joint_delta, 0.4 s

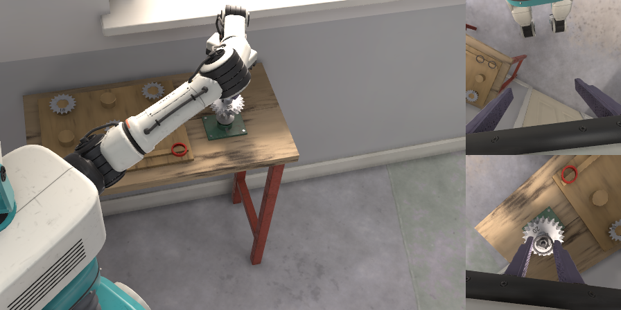R joints 42 125 -80 74 -55 69 -150, 97 -750 161, 0 0 -100, 100 10 0, 41. L joints 141 3 -106 79 -38 91 -111, 371 -37 394, 0 0 -100, 0 100 0, 128. Torso joints 331. Camera -546 210 1403, 32 -51 -80, -79 -61 7

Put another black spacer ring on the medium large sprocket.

R501503496509499493504487
